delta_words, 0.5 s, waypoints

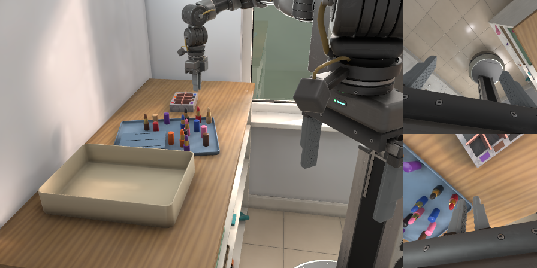R -33 526 1439, -1 100 1, 48 0 88, 13. L 162 259 370, 0 100 0, -43 0 90, 110. Base. Camera 1519, -1 46 89, 100 3 0

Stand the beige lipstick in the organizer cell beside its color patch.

R right 43 down 20 near 72 cw 21 L right 0 B500500500
